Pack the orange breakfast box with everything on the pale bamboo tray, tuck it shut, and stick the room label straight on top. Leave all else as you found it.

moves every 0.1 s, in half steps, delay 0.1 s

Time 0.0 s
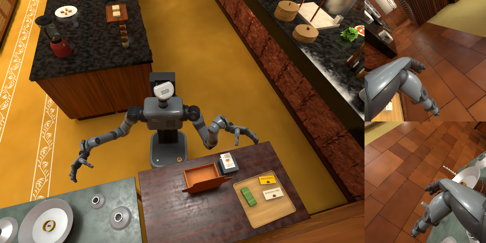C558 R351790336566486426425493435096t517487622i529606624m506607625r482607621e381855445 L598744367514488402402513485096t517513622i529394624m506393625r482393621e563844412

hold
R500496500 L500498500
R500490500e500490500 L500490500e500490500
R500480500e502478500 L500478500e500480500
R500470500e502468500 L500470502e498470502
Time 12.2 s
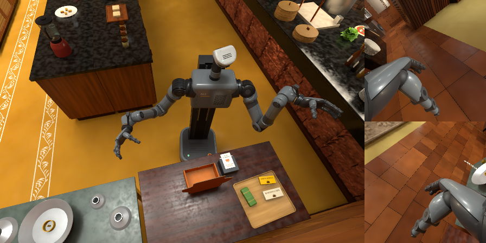C558 R434732350564486425424493436096t517487622i529606623m506607625r482607621e465798461 L682687378512488402402513486096t517513622i529394623m506393625r482393621e646786422

B500500533
R498500502 L498500500 B500500526
B500500519
R498500502 L498500500 B500500513
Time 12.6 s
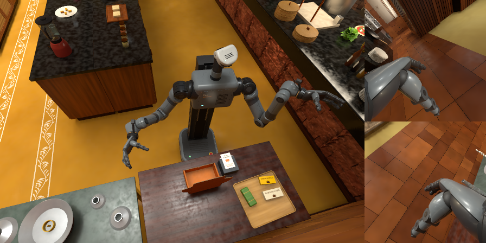C558 R448732339572486432430493429096t517487622i529606623m506607625r482607621e468798451 L691687391522488403404512476096t517513622i529394623m506393625r482393621e652786433

R498500502 L498500498
hold
hold
hold
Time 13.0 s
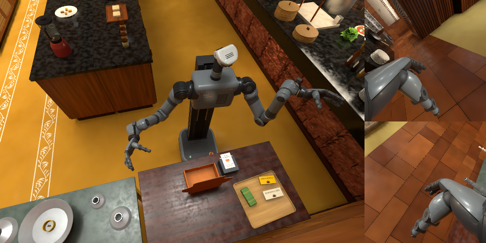C558 R449732338572486432431493428096t517487622i529606623m506607625r482607621e468798450 L692687392523488404404513475096t517513622i529394623m506393625r482393621e652786434

hold
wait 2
Lr501516502
Lr504543493
Lr505562466
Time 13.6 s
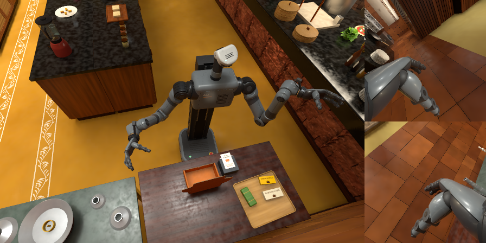C558 R449732338572486432431493428096t517487622i529606623m506607625r482607621e468798450 L692687392523488403404513475096t517513622i529394623m506393625r483402622e652786434

Lr503548449
Lr501524458
hold
Lr500501493
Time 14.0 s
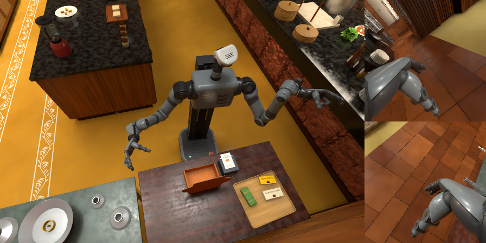C558 R449732338572486432431493428096t517487622i529606623m506607625r482607621e468798450 L692687392523488403404513475096t517513622i529394623m506393625r487460573e652786434

R502500500 Lr500500495
Lr500499496
Rr501485501
Rr504457493
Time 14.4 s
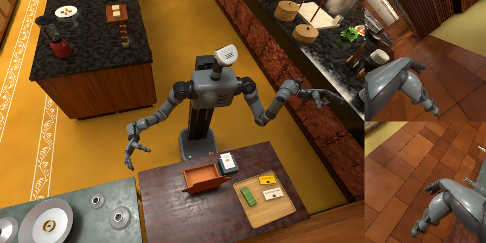C558 R449732338572486432431493428096t517487622i529606623m506607625r482606621e468798450 L692687392523488403404513475096t517513622i529394623m506393625r487460567e652786434

Rr505438466
Rr503451449
Rr501476457
hold
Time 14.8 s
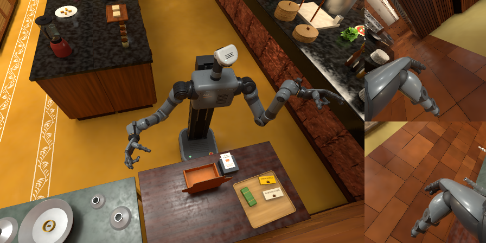C558 R449732338572486432431493428096t517487622i529606623m506607625r487541581e468798450 L692687392523488403404513475096t517513622i529394623m506393625r487460567e652786434

Rr500499493
Rr500501496
L499500496502500498500
L492500481507504493500
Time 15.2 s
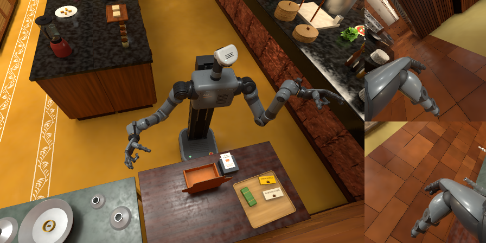C558 R449732338572486432431493428096t517487622i529606623m506607625r487540568e468798450 L692687392523488403404513475096t517513622i529394623m506393625r487460567e652786434

L481500457516510486500e502496498
L468502434525516477500e505492495
R498500500 L451506409532522468500e507492493
L435514389539526460500e509490493
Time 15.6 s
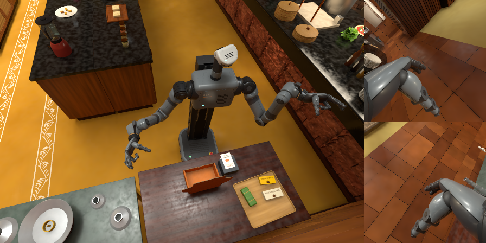C558 R449732338572486432431493428096t517487622i529606623m506607625r487540567e468798450 L686688381514500401405528487096t517513622i529394623m506393625r487460567e653786433

L421526373544530451500e511488495
L408540366547534441500e513488496
L394560362550540434500e513486496
R500500498 L387578367549544427500e515484496
